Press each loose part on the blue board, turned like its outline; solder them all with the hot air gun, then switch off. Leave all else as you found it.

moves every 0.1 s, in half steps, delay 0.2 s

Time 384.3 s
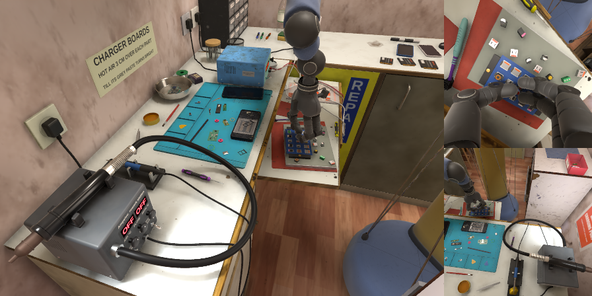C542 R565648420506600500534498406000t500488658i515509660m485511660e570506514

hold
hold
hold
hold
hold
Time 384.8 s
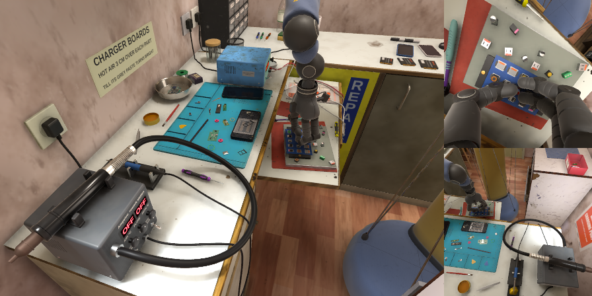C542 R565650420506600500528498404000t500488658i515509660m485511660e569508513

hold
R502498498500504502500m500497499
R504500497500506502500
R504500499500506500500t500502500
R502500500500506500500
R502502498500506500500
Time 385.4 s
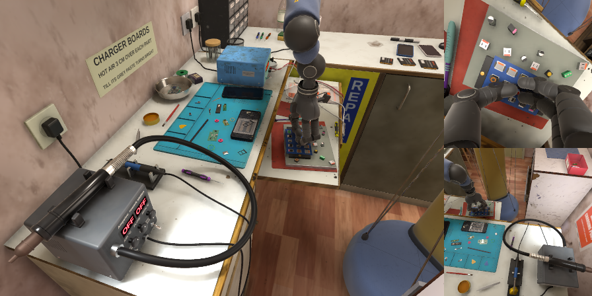C542 R565650420505600500526498403000t500487658i515509660m485511660e569508513

R504502497
R504502497
R502504498
hold
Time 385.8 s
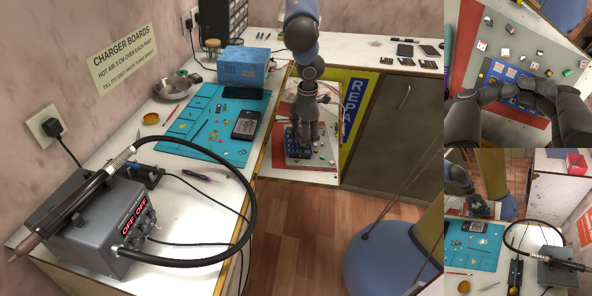C542 R565651420505600499523498403000t500488659i515509660m485511661e569509513

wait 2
Rt500501500m500499499
R504498499t500500501m500499500
Rt500498500i500502500m500502500
Rt500497500i500503500m500503500
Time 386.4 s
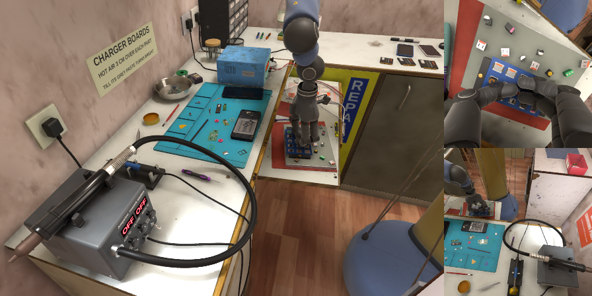C542 R565652420505600499523498403000t500488659i515509660m485511660e569509513

Rt500495500i500505500m500505500
Rt500497500
Ri500503500m500502500
Ri500502500
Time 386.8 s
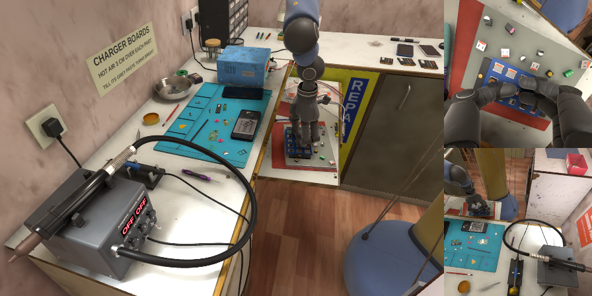C542 R565652420505600499523498403005t500485659i515511660m485514660e569509513

hold
R502494498
R502486498
R502476500
R514472502501512504500
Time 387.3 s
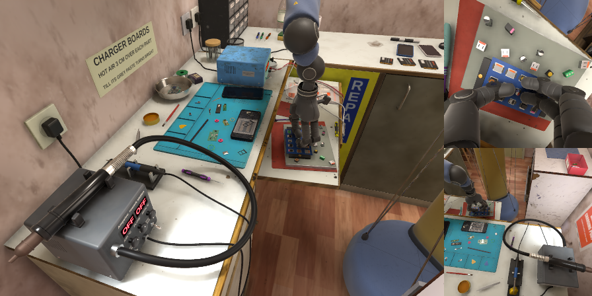C542 R565652420505600499523498403009t500483659i515515660m485516660e569509513

R535478505499536508500e523492527
R550488508500550512500e526502526
R552496508500552512500e524508523
R541508506500540510500
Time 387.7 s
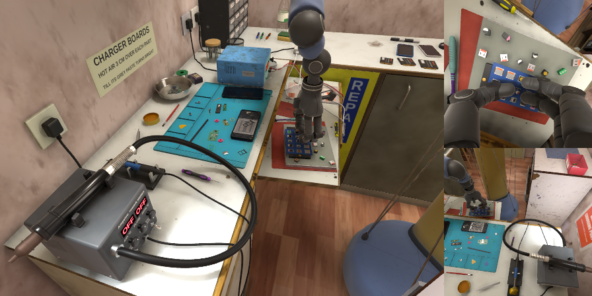C542 R569647420502600499510498401009t500483659i515515660m485516660e572507516

R523518502501520506500
R510516498502508502500
R504508497
hold
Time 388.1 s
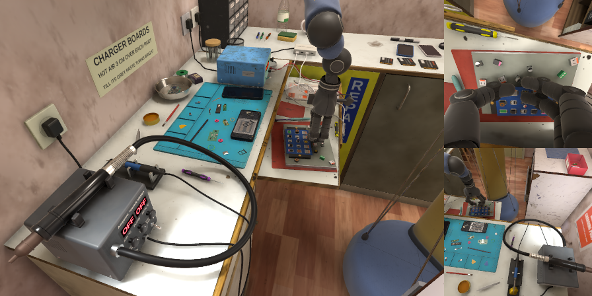C542 R577649422495600499482498402009t500483659i515515660m485516660e574510518

hold
hold
hold
hold
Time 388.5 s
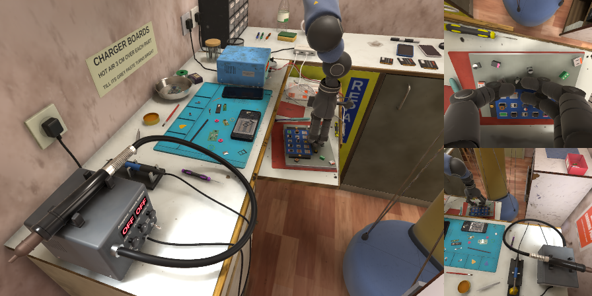C542 R577650422495600500481499402009t500483659i515515660m485516660e574511517

hold
R502502500
R502506500
R502506500
R502504500
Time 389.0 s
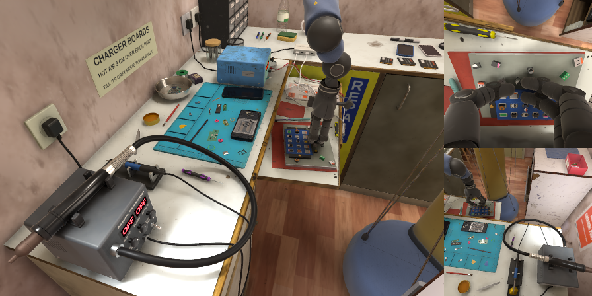C542 R577651422495600500481499402009t500483659i515515660m485516660e574511517

hold
R502498498
hold
hold
Rt500505499i500496500m500495499
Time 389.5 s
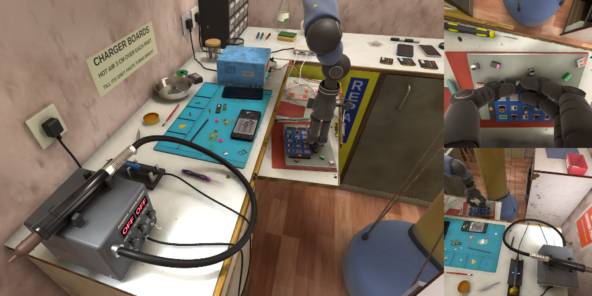C542 R577652422495600500481499402009t500483659i515515660m485516660e574512517

Rt500506499
Ri500495501m500495500
Rt500499500i500500501m500496500
Rm500496501
Rt500501499i500498498m500500499
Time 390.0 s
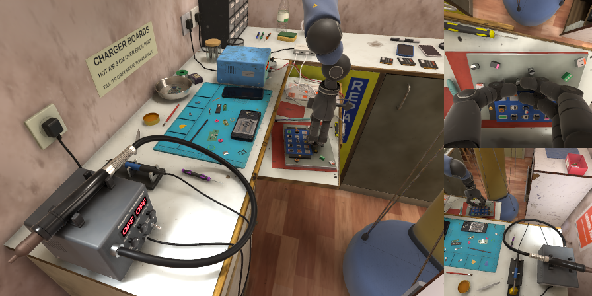C542 R577652422495600500481499402002t500487659i515512661m485511660e574512517

Rt500503499i500497498m500500499
hold
hold
R504484499
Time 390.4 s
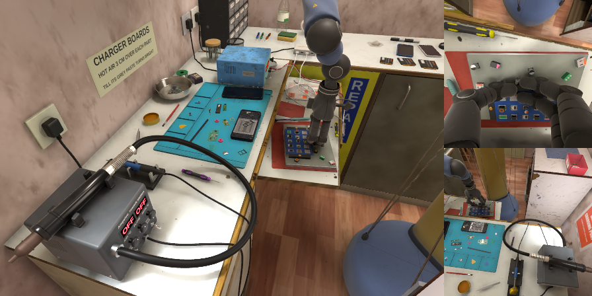C542 R577652422495600500481499402000t500488658i515511660m485509659e574512517

R502470498500498500500
R491464497500492500500
R477466498500484500500
R448476494500466500500
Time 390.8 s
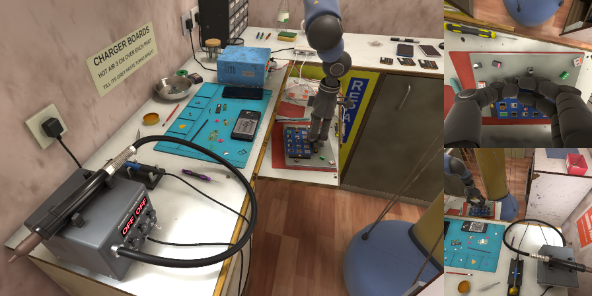C542 R577649422495600500481499402000t500489658i515509659m485509659e574511518

R423486490500450500500e491478497
R417498489500446500500e486482490
R425508490500452500500e486490490
R455516495500470500500
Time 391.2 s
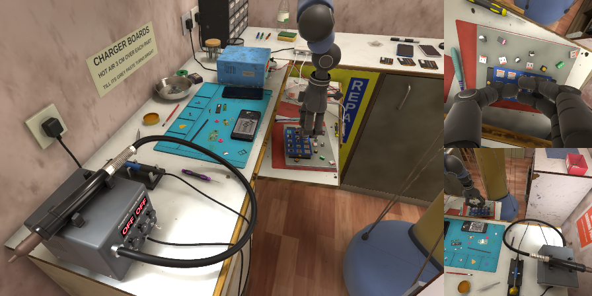C542 R566644421495600498506498400000t500489658i515509659m485509659e574506518

R484518499500486502500
R498512498
hold
hold
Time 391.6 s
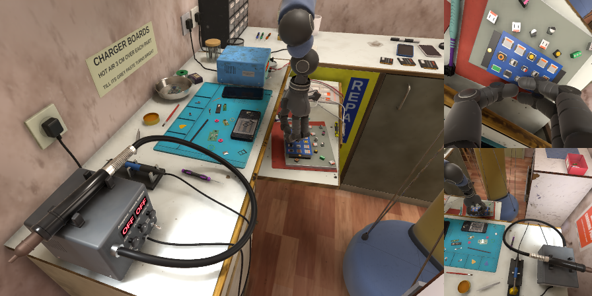C542 R555648420496600497530498405000t500489658i515509659m485509659e571506515

hold
hold
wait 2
R502500500500502500500t500501500i500499500
R500502498500504500500m500499500
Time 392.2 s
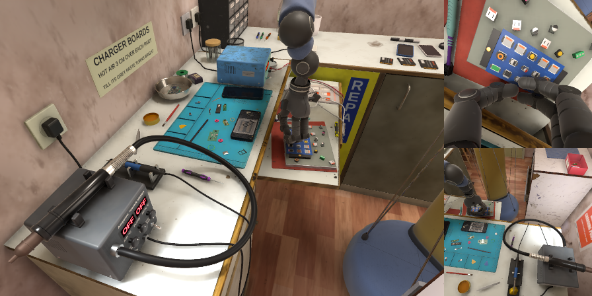C542 R554649419495600497530498405000t500489658i515509659m485509659e571507515

R500502498500506500500
R500502498i500499500
R500502498500502500500t500501500
R502502498500502500500i500499500
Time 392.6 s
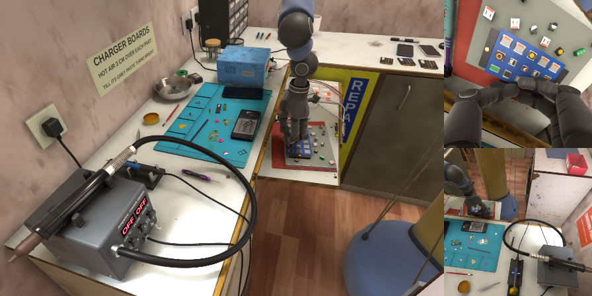C542 R554650419496600497527498404000t500490658i515509659m485508659e571507515

R502502498m500499500
R502502500i500499500
Rt500501500
hold
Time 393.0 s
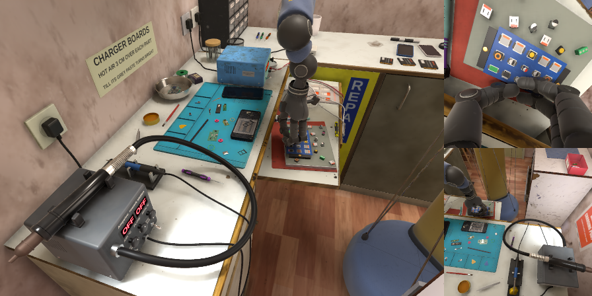C542 R554651419496600497526498404000t500491658i515508659m485508659e570508514

Rm500499500
Ri500499500
hold
hold
R502498498
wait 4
R502500500
hold
hold
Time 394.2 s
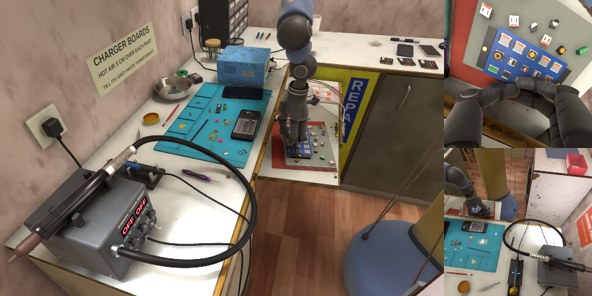C542 R554651419496600497526498404000t500492658i515507659m485507659e570508514

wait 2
R504486497
R508474499500504500500t500497500i500503500m500503500
R529470502499518504500t500493501i500507501m500507501
R554474506497536509500t500492501i500508501m500508501
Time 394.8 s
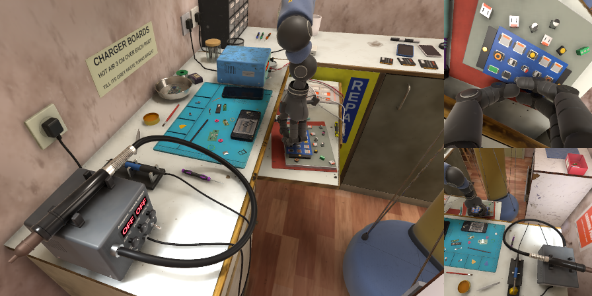C542 R554651419496600497526498404000t500492658i515507659m485507659e571508515

R579484510496552513500e531504529
R589494510496562513500
R582504507498558512500
R566510506500546510500
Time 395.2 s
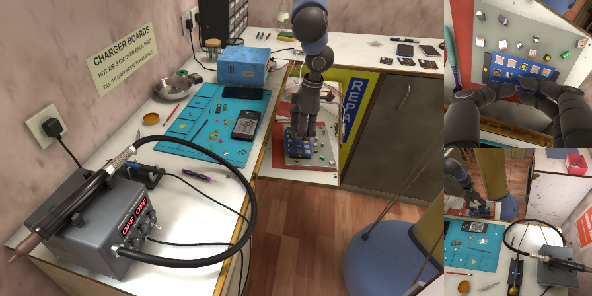C542 R564646421489599497501497400008t500484659i515514660m485514660e575507520

R539516504501528506500
R518518501500512502500
R506512499
hold
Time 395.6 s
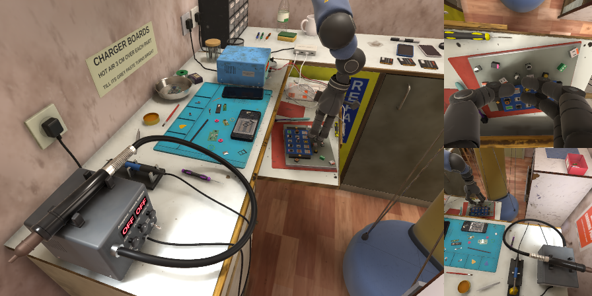C542 R577648422481598501468495406009t500483659i515515660m485515660e576513519

hold
R504498497
hold
hold
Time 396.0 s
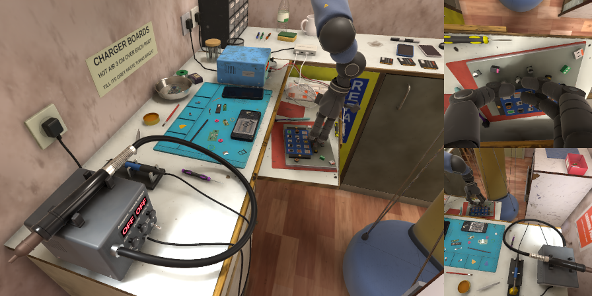C542 R578650423481598501466495406009t500483659i515515660m485515660e576514519

hold
R502502498
R502506498500498500500
R502508498
R502506500
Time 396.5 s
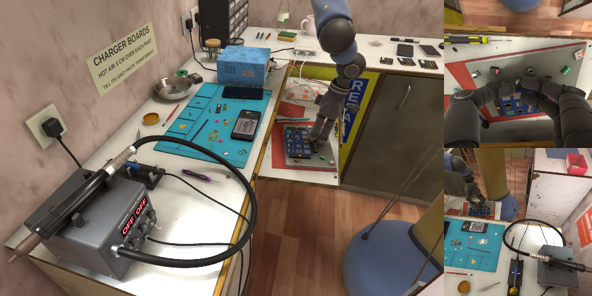C542 R578651422481598501467495406009t500483659i515515660m485515660e576514519

R502502500
hold
hold
hold
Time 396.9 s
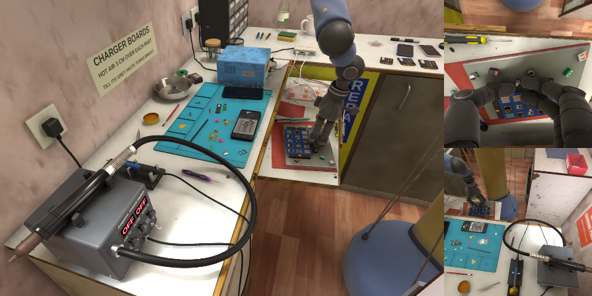C542 R578652422481598501467495406009t500483659i515515660m485515660e577515519

hold
Rt500506500i500495500m500495500
hold
Ri500495500m500495500
Rt500499500i500499500m500495500
Rt500501498i500497498m500499499
hold
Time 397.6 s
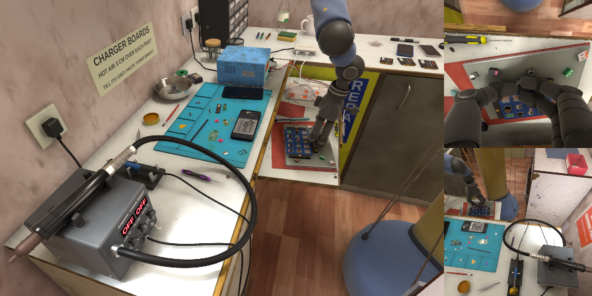C542 R578652422481598501467495406001t500488659i515512661m485510660e577515519

Rt500503499i500497498m500500499
hold
hold
R504488497
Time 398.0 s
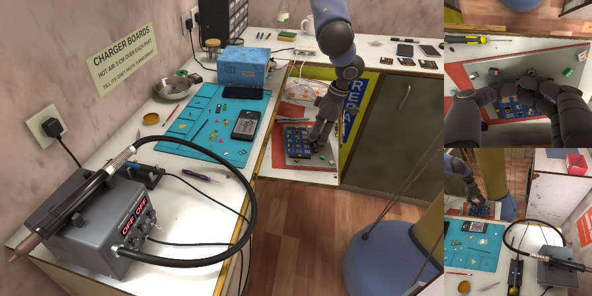C542 R578652422481598501467495406001t500487659i515512661m485509659e577515519

R502476498e501484504
R500468498500496502500
R493464497500492500500
R473470496500480500500
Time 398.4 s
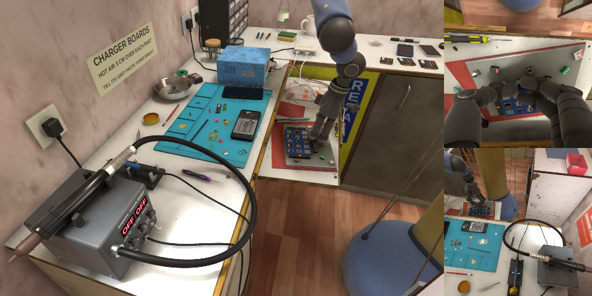C542 R578649422481598501468495406001t500487659i515512661m485509659e576514519

R450482494500464500500
R430492491500452500500
R421496490500446500500e511476517
R428504491498450500500e506478511
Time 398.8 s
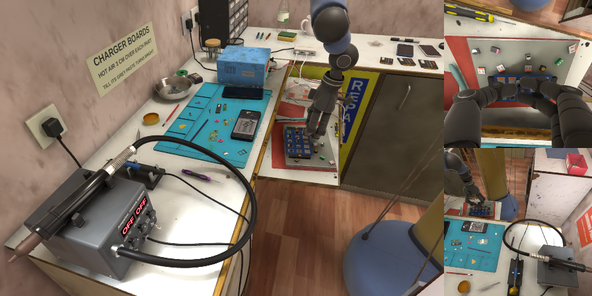C542 R570645421481598497488494401001t500487659i515512661m485509659e578509522

R444510493498460500500e506490509
R469514495498478500500
R491514497500492500500
R502510498
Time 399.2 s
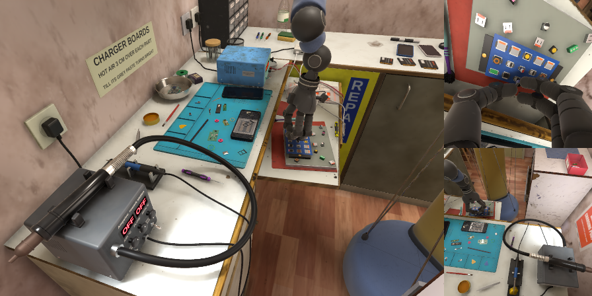C542 R555646420484598490521494402001t500487659i515512661m485509659e578506523

hold
hold
hold
R502498500
hold
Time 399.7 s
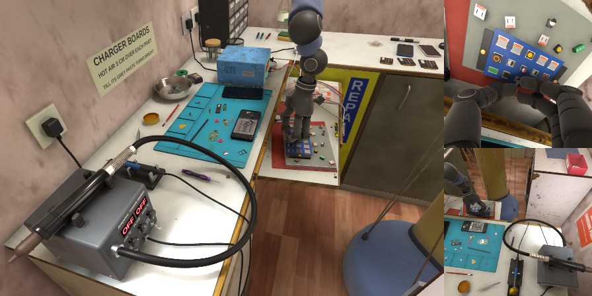C542 R554649420484598490523494403001t500487659i515512661m485509659e578507522

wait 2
R504498497500498500500i500496498
R504500499500494500500
R502500500500492502500t500503498
R502500500500492502500
R502502500
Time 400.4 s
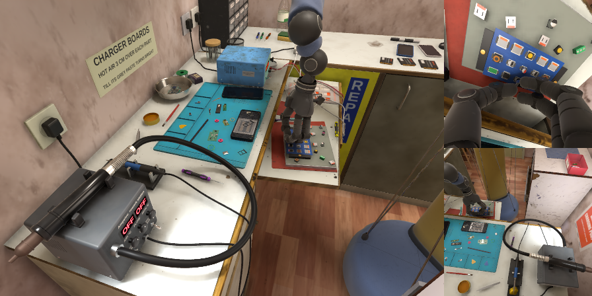C542 R555649420485598490525494403001t500487659i515512661m485509659e578507523

R502504500500498500500
R504504497
R504502497
R502502500
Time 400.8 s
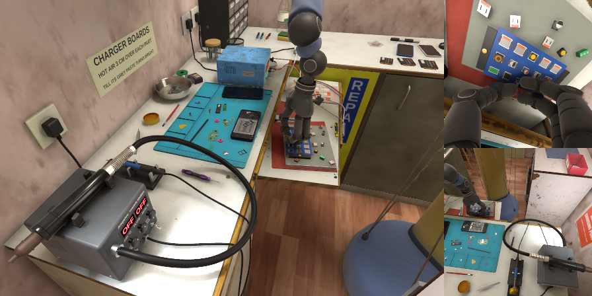C542 R555650420484598489528494404000t500488659i515512661m485509659e579507523

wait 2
R504498497t500502500i500497499
Rt500501500i500499500
R502496500t500499500i500501500m500501500
R504492499t500498500i500503500m500503500
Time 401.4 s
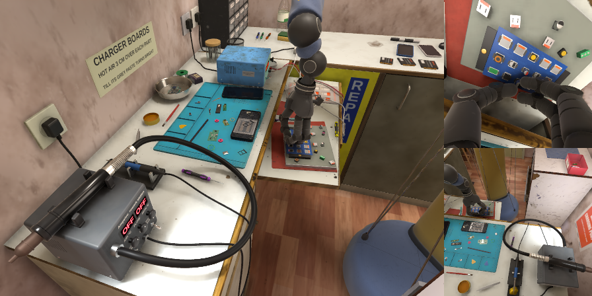C542 R555651420484598489528494404001t500488659i515512661m485509659e579508523

R504482497t500496500i500504500m500504500
R510474496498506500500t500494500i500505500m500507501
R529474493497522505500
R555480489495540509500i500501499m500504500
R574490484496554511500i500500499m500502500e500520498
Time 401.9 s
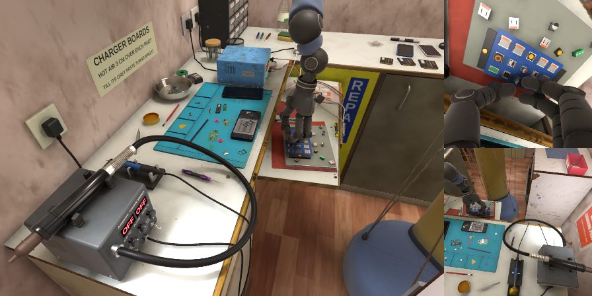C542 R555648420484598489527493404008t500484659i515516661m485513659e579507524

R580500483496560511500e487532482
R566508483496552511500e481536471
R551516488497538509500m500501500
R529520493499522506500
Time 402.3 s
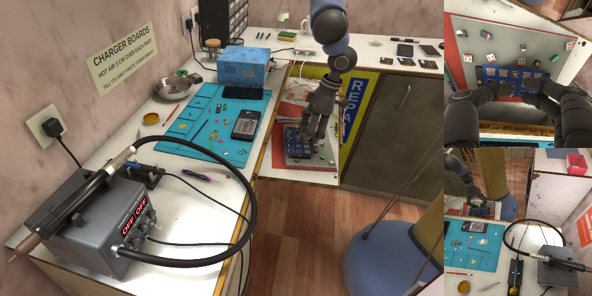C542 R569645417474596493490490401014t500481659i515517660m485517660e579511522

R512520496
R504512497
hold
hold
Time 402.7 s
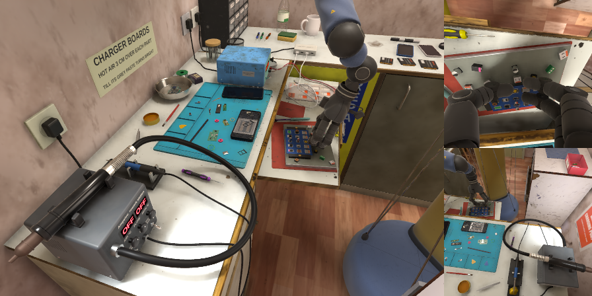C542 R576650416468595497472488405014t500481659i515517660m485518660e576518517

hold
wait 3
R502502500500498500500
R502504500
R504504499
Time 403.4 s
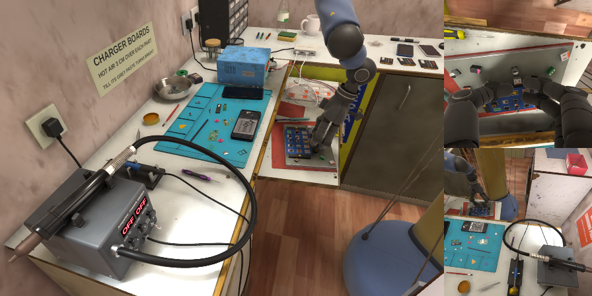C542 R576651416468595497473488405014t500481659i515517660m485518660e576518517

R504504497
R502502498
hold
hold
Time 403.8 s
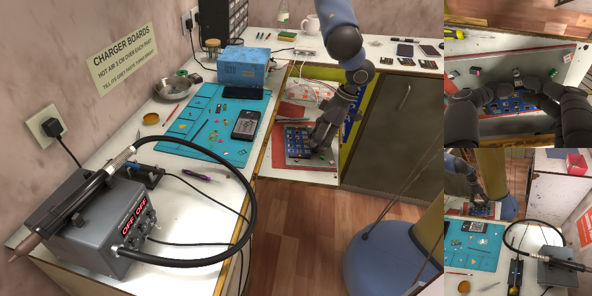C542 R576652416469595497474488404014t500481659i515517660m485518660e577519518

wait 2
Rt500504500i500496500m500496500
Rt500505500i500495500m500495500
Rt500505500i500495500m500495500
Rt500504500i500495500m500495500
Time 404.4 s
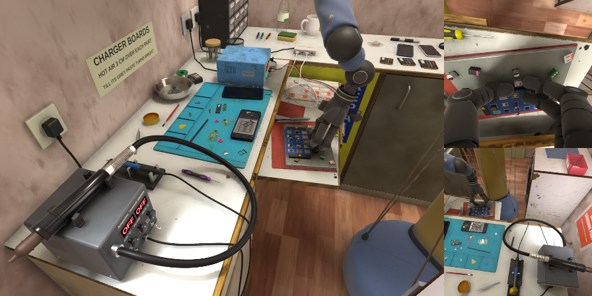C542 R576652416469595497474488404014t500481659i515517660m485518660e577519518

Rt500499500i500500499m500495500
Rm500495500
Rt500501499i500498499m500500499
Rt500504498i500496499m500500499
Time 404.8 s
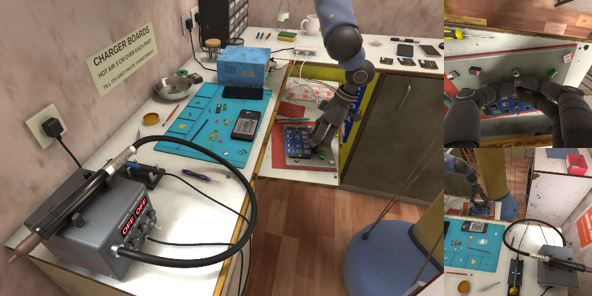C542 R576652416469595497474488404005t500485659i515514661m485511660e577519518

hold
hold
R504486497i500495498
R502472500502498500500
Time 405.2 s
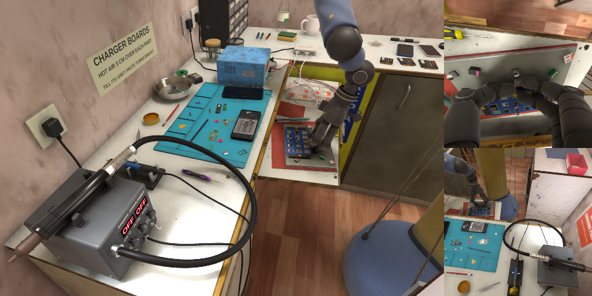C542 R576652416469595497474488404005t500485659i515514661m485509659e577519518

R502466500502492500500
R502468502500484500500
R501480506500470500500
R499490508500456500500e552468557
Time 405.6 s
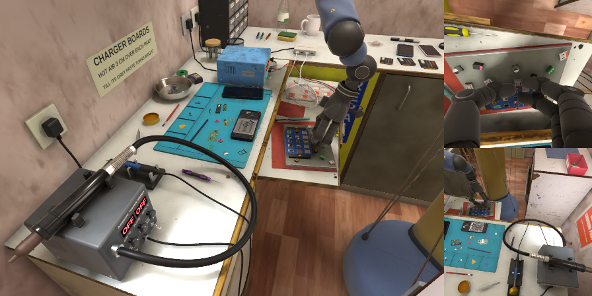C542 R576648416469595496476489404004t500485659i515514661m485509659e577517519

R501494508500448500500e554466556
R500494510500442500500e557468554
R498496511498438500500e557466554
R498496512498432500500
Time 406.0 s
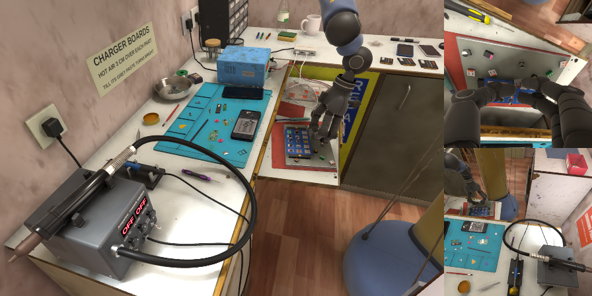C542 R576645417471595488506489401004t500485659i515514661m485509659e585511528

R498494512498428500500
R498496512500426500500
R498498512500424500500
R498496512500426498500
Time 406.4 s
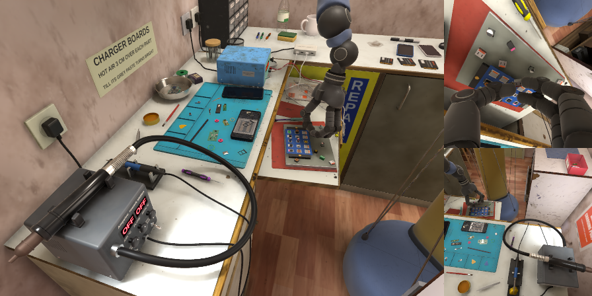C542 R575645420481595475553489416004t500485659i515514661m485509659e595505537

R496496513500426498500e494482499
R496498511500426500500e482486491
R495498509500426500500t500503499i500494497m500499500e475494484
R498498511502426500500e468496479
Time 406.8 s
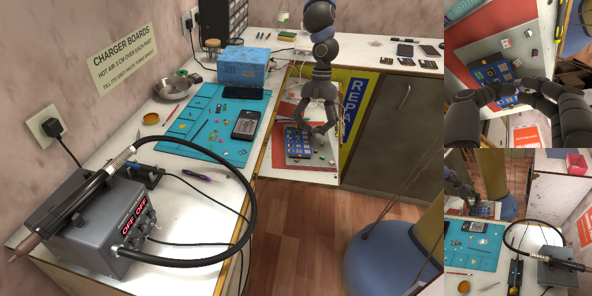C542 R575645423498595469590488458004t500485659i515514661m485509659e596501538

R498498511502426500500
R497498509502426500500
R497498509500426500500
R497498509500426500500e449496458
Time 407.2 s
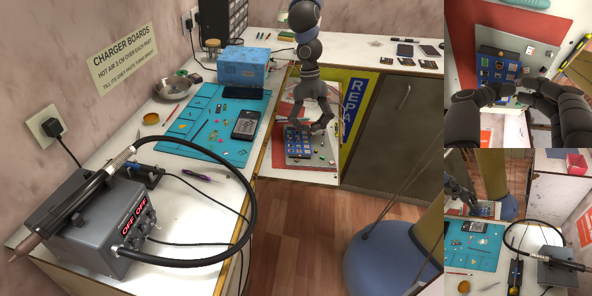C542 R574645426515595472598489513004t500485659i515514661m485509659e590500534

R499500508502426500500
R497500509502426500500
R499502508502428500500
R501502508502436502500
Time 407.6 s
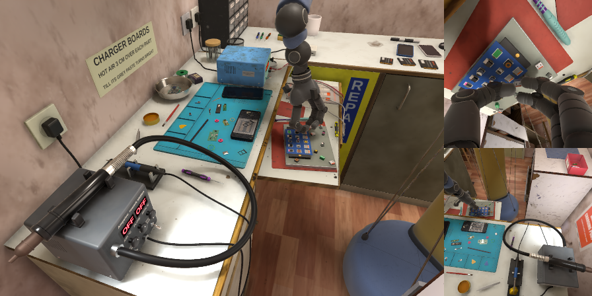C542 R573645428527595484576489564004t500485660i515514661m485508659e579500525

R501504506502448502500
R500510502502468500500e470502466
R502516500502486500500
R502512500
